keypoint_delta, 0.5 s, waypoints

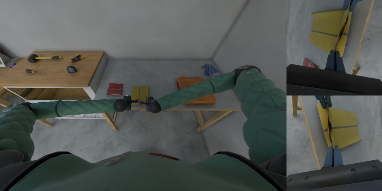R 27 691 446, -24 74 63, 0 -65 76, 3. L -97 693 456, 24 74 63, -1 65 -76, 3. Base. Head 0 53. Camera 1552, 0 80 60, 100 0 0

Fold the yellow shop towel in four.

R503439575500531434500547433 L503439580500530433500546433 B500500500 E500500
